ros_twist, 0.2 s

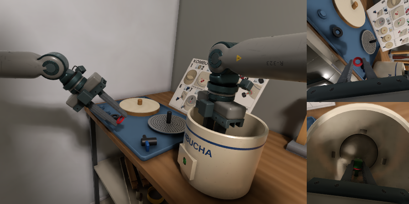R 565 20 64, -1 0 -100, -42 -91 0, 29. L 469 322 81, 65 -30 -70, 56 -44 70, 37. Base. Camera 174 -165 355, 64 68 -35, 74 -67 6

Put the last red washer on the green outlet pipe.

right_twist: {linear: {x: -0.003, y: 0.001, z: 0.000}, angular: {x: 0.00, y: 0.00, z: 0.00}}
right_gripper: {position: 0.019}
left_twist: {linear: {x: -0.068, y: -0.225, z: -0.028}, angular: {x: -0.26, y: -0.52, z: 0.03}}
left_gripper: {position: 0.000}
cmd_vel: {linear: {x: 0.000, y: 0.000}, angular: {z: 0.00}}
